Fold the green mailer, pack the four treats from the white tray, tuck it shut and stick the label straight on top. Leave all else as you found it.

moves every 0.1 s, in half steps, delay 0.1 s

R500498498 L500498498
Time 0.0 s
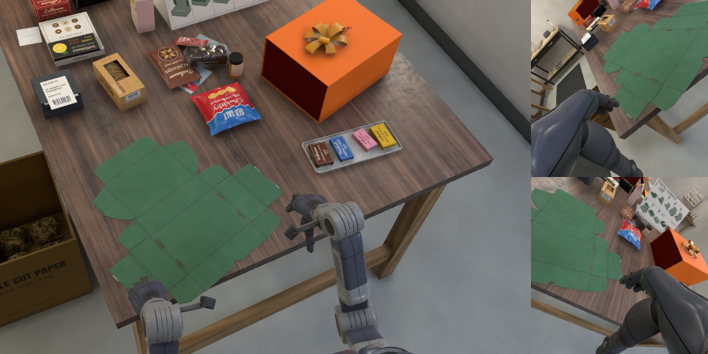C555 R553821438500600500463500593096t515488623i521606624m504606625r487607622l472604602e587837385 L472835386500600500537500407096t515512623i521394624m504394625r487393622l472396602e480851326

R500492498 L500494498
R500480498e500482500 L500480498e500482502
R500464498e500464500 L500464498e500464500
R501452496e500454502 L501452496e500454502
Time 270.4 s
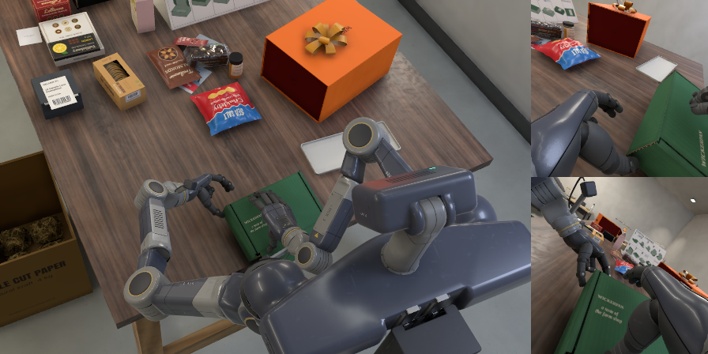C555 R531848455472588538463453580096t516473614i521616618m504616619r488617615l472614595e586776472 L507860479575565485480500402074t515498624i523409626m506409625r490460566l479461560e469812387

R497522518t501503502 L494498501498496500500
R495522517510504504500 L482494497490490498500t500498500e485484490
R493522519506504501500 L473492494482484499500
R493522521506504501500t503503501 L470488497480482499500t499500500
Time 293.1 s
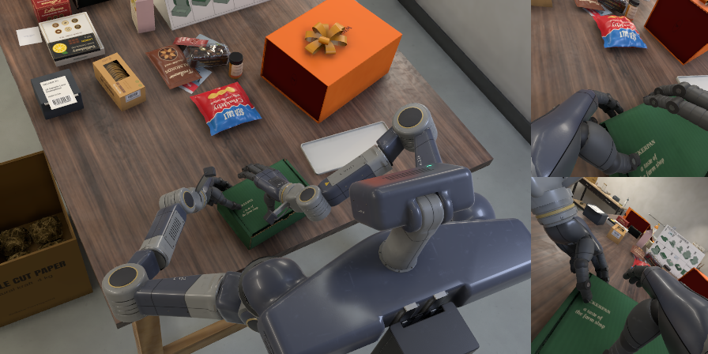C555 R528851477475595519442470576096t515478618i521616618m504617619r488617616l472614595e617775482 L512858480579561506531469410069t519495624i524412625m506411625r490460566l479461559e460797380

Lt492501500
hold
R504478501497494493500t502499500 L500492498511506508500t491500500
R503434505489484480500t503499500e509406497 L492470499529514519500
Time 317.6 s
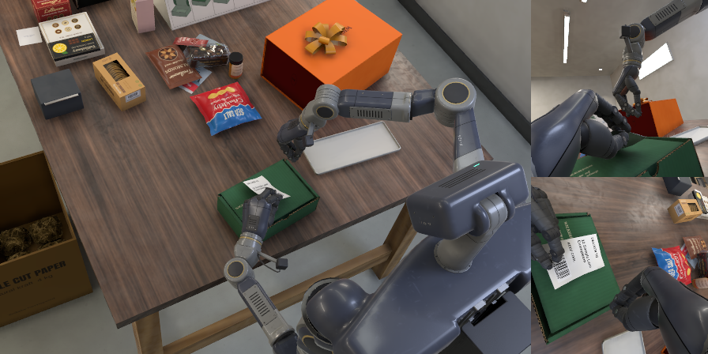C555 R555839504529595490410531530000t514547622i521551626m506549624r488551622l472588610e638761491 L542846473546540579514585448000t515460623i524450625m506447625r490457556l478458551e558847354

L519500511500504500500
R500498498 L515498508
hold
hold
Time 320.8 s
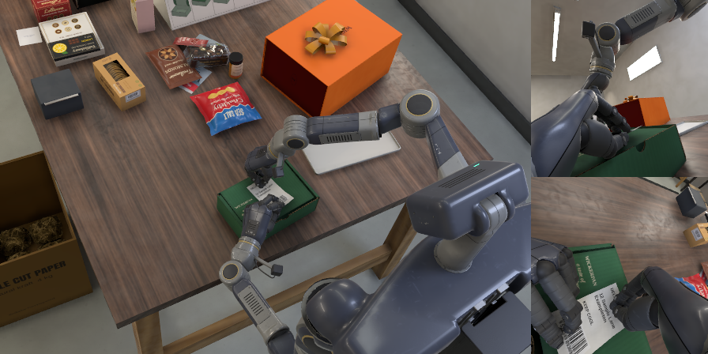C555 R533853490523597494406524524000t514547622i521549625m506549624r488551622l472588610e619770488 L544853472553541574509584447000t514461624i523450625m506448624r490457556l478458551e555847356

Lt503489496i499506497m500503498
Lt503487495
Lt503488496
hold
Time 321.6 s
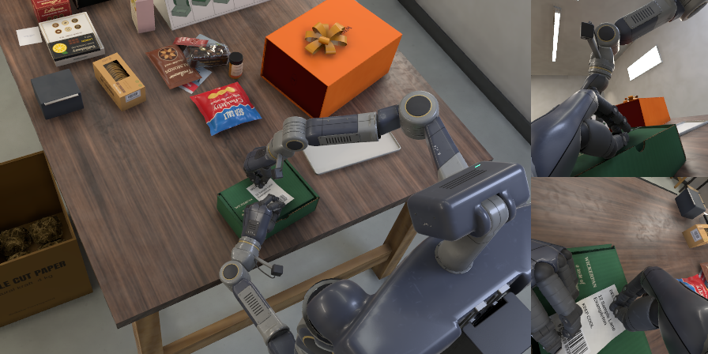C555 R532853490523597494406524524000t513547622i521548625m505549625r488551622l472588610e619770488 L544853472553541574509584447000t515461624i524450625m506447624r490457556l478458551e555847356

L500490502t500502500i501498500m500498500
L499490504t500503500i501497500m500496500
L499490504t500504500i500495500m500495500
L501490504t501510501i500488501m500491501r500502504l500501504
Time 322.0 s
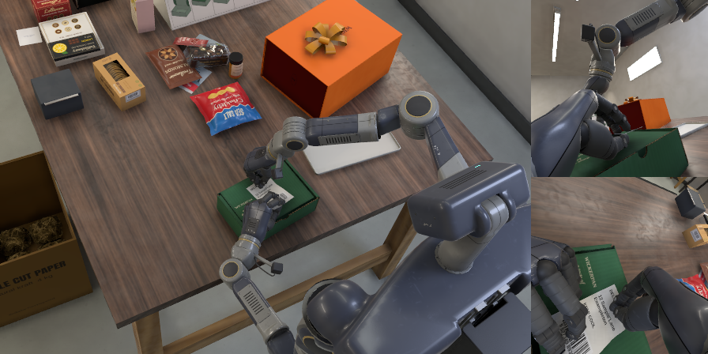C555 R532853490523597495406524524000t513547622i521548625m505549625r488551622l472588610e619770488 L544850472553541574509584447005t514464624i524447625m506443624r490457556l478458551e554847356

Lt501511500r500501504l500501503
Lt501510500m500495501r500502507l501502506
Lt502506500l500500503
Lt503504500i499499500r500500503l500500503
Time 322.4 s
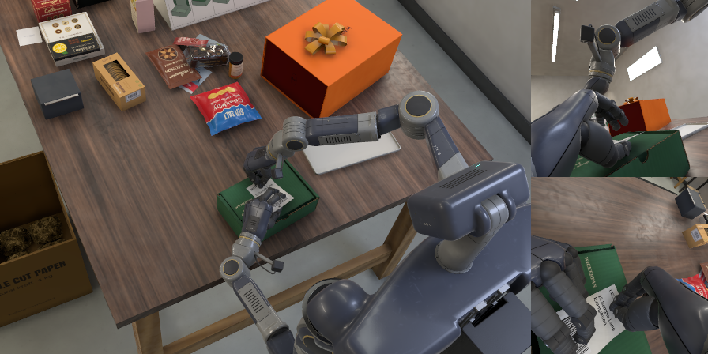C555 R532853490523597494406524524000t513547622i521548625m505549625r488551622l472588610e619770488 L544850473553541574509584447025t514476624i524436626m506436625r490460563l478460556e554847356

Lt501498500r500500502l500500502
Lt500495500r500500502
L498500500
L496500499r500500502l501500501
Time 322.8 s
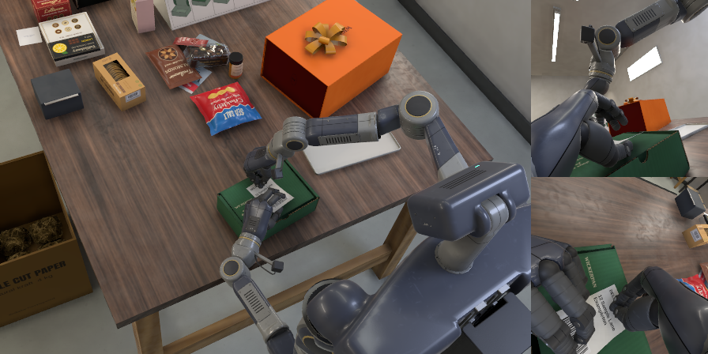C555 R532853490523597494406524524000t513547622i521548625m505549625r488551622l472588610e619770488 L544850473553541574509584447022t515473624i523436626m506436625r490460565l478460558e554847356

hold
hold
Ll500501501
hold
L502500490
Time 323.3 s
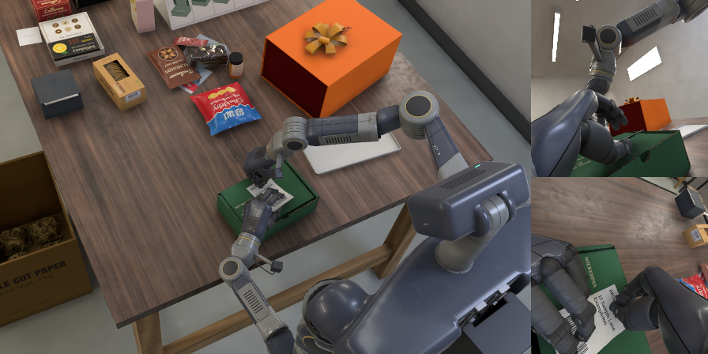C555 R532853490523597494406524524000t513547622i521548625m505549625r488551622l472588610e619770488 L544850473553541574509584447021t515472624i523436626m506436625r490460566l478461560e554847356

L504498476
L501494466
L498492461
L493486454
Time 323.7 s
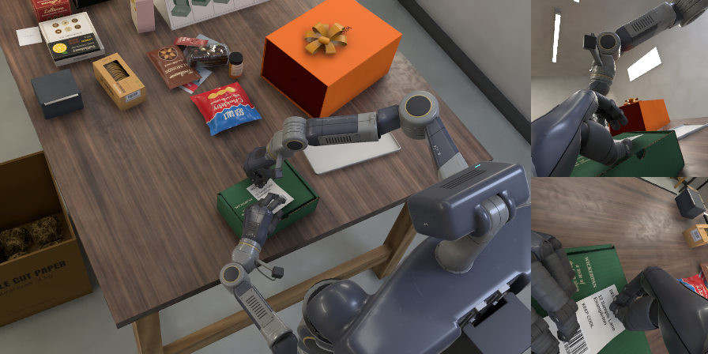C555 R532853490523597494406524524000t513547622i521548625m505549625r488551622l472588610e619770488 L544849466553541574509584447021t515472624i523436626m506436625r490460566l478461560e560847353

L488476448
L487476455
L494488477
hold
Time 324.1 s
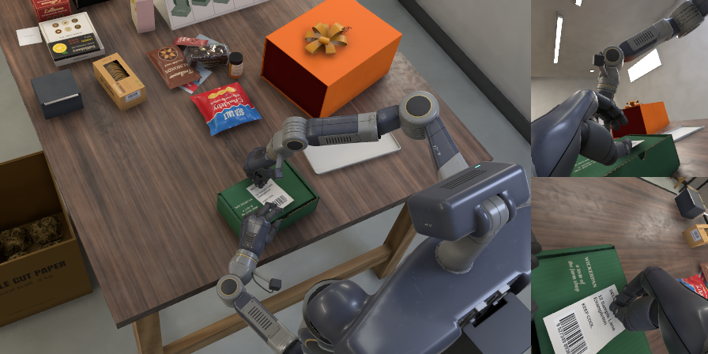C555 R532853490523597495406523524000t513547622i521549625m505549625r488551622l472588610e619770488 L542845458553541574509584447021t515472624i523436626m506436625r490460566l478461560e566846351

hold
hold
L500500500
hold
hold
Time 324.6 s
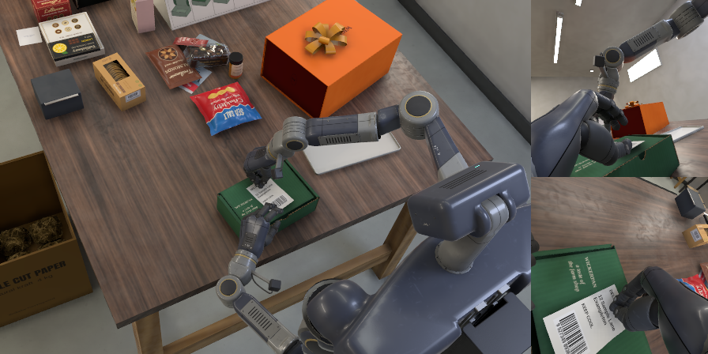C555 R532853490523597494406524524000t513547622i521548625m505549625r488551622l472588610e619770488 L542845458553541574509584447021t515472624i523436626m506436625r490460566l478461560e565846351

L502500500
hold
hold
hold
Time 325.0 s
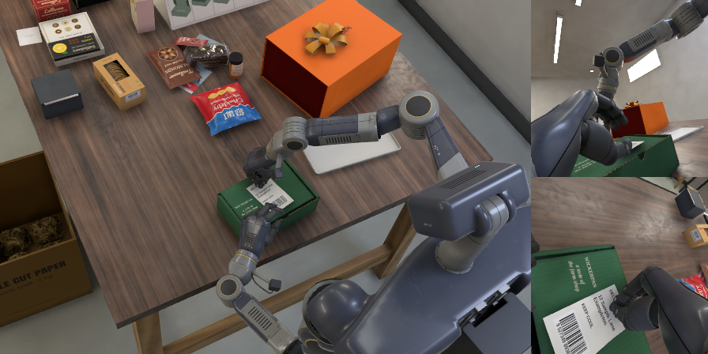C555 R532853490523597494406524524000t513547622i521548625m505549625r488551622l472588610e619770488 L542845458553541574509584447021t515472624i523436626m506436625r490460566l478461560e565846351

R510494489 L480474483
R517478480 L459448467
R521478469 L450440460
R526490462e514474502 L449442462
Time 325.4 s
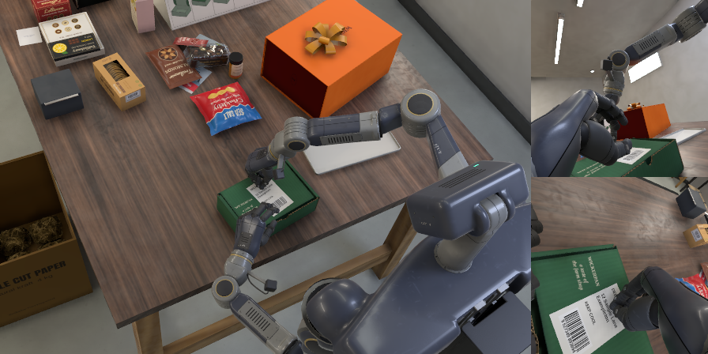C555 R534851487523597494406524524000t514548622i521551626m505549625r488551622l472588610e621767489 L536838454553541574509584447021t515472624i523436626m506436625r490460566l478461560e565846352

R523518469 L443448465
R511534483 L438452470
R503528492 L433454473
R505512495 L437458476
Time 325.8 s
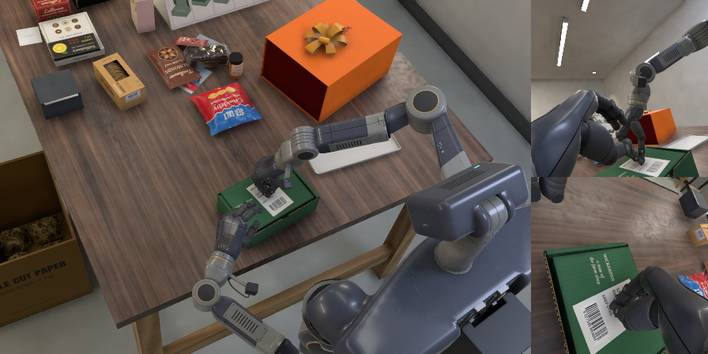C555 R537854482523597495406523524000t513547622i521549625m505549625r488551622l472588610e622766489 L523827447553541574509584447021t515472624i523436626m506436625r490460566l478461560e556847356

R510494489 L462474486
R517476482 L488490496
R525474470e516474502
R531490458e510474500
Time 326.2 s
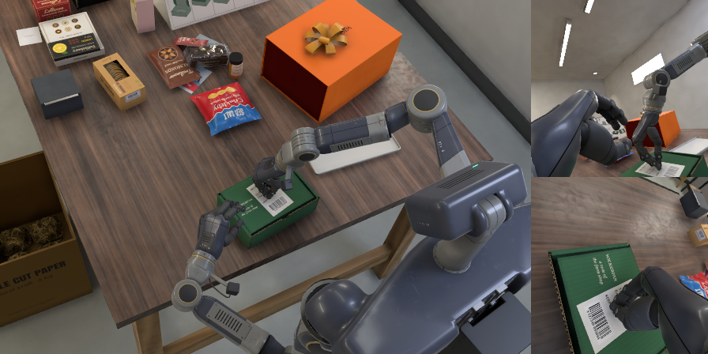C555 R539851480524597494406524524000t514548622i521550625m505549625r488551622l472588610e625763489 L516822444553541574509584447021t515472624i523436626m506436625r490460566l478461560e552847357

R524520465
R513540482
R503530492 L500500500
R505516497
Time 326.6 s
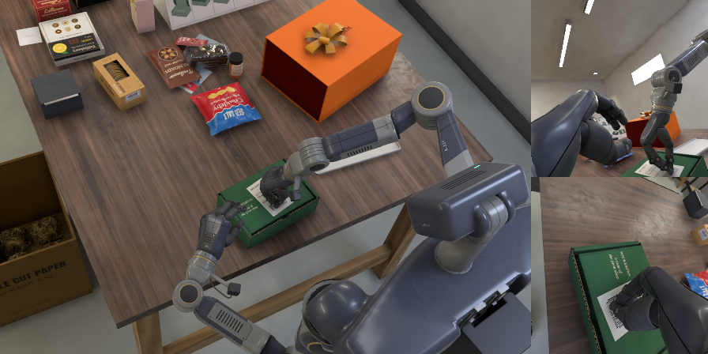C555 R543854474523597494406523524000t513548622i521548625m505550625r488551622l472588610e624763489 L516822444553541574509584447021t515472624i523436626m506436625r490460566l478461560e552847357

Ri498480489
hold
hold
R512470504t506527484i498485492m500493496r500503501 Lt500508500i500491500m500491500
R518428513t503503497i500504499m499508500r499514502l500499500e528458500 Lt500512500i500487500m500486500
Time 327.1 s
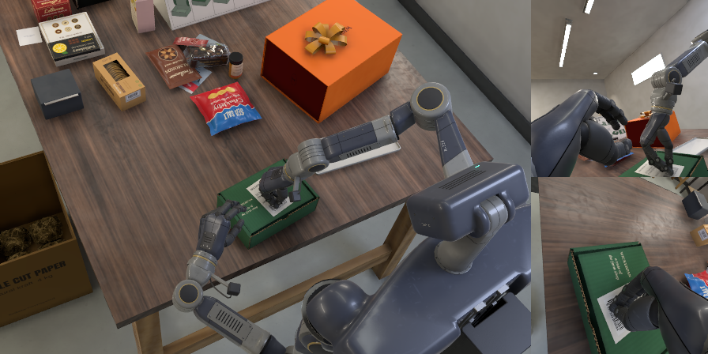C555 R543854474523597494406524524000t513548622i521549625m505550625r488551622l472588610e626762489 L516822444553541574509584447022t515472624i523435626m506436625r490460566l478461560e552847357

R527408533499506496500t501474503i501524502m499520501r499525502l501493501e540448500
R544418545497510491500t501466504i499527500m500525501r499524500l501493500e547456499
R556430557496512489500t501467503i499520500m499518500r500514499l501497499e551468500
R561438564496512487500i499512499m499513500r501508498l500502499e551472498
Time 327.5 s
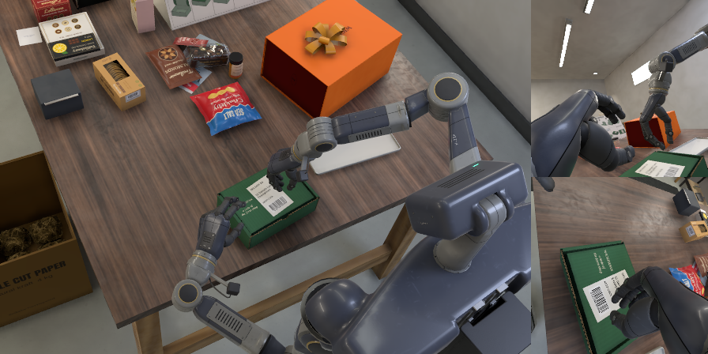C555 R551836482527596492408528528034t515523625i522573626m505571626r487576623l473581610e636752489 L516822444553541574509584447046t515483624i523423626m506422625r490460566l478461560e552847357

R562440566496512487500e545478497
R557446560496510487500t500498500m500505500e543490499
R537466536497506493500e524504502
R513488510498502498500e506504501
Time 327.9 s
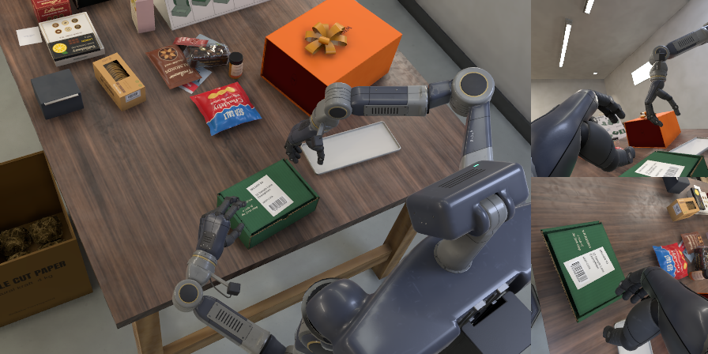C555 R562825495534593487413536534053t515513624i521581626m504580625r488581622l473583609e644749489 L516822444553541574509584447046t515484624i523423626m506422625r490460566l478461560e552847357

hold
hold
hold
hold
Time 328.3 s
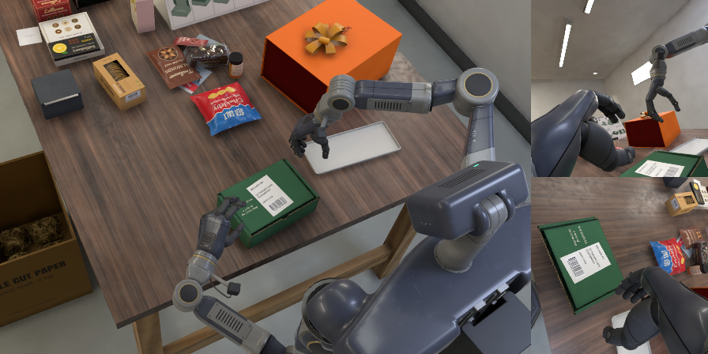C555 R564824496534593486414537535053t515513624i521581626m504581625r488581622l473583609e645749489 L516822444553541574509584447047t515484624i523423626m506422625r490460566l478461560e552847357

R504500501
L503498496
hold
hold
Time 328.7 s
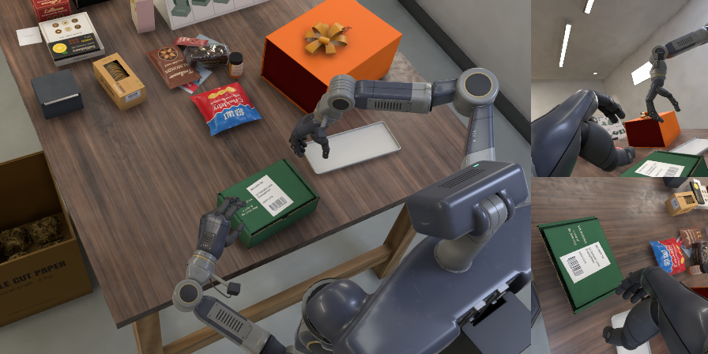C555 R564824496534593486414537535053t515513624i521581626m504581625r488581622l473583609e645749489 L516822444553541574509584447047t515484624i523423626m506422625r490460566l478461560e552847357

hold
hold
hold
hold
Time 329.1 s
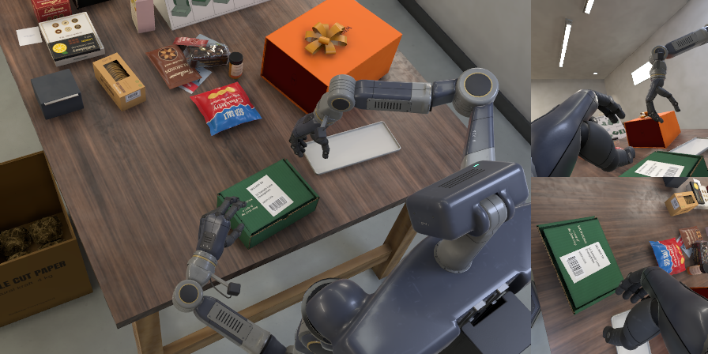C555 R564824496534593486414537535053t515513624i521581626m504581625r488581622l473583609e645749489 L516822444553541574509584447047t515484624i523423626m506422625r490460566l478461560e552847357

hold
hold
hold
hold
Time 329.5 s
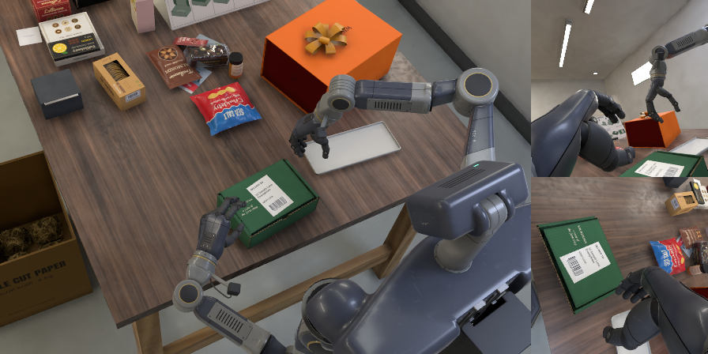C555 R564824496534593486414537535053t515513624i521581626m504581625r488581622l473583609e645749489 L516822444553541574509584447047t515484624i523423626m506422625r490460566l478461560e552847357

done
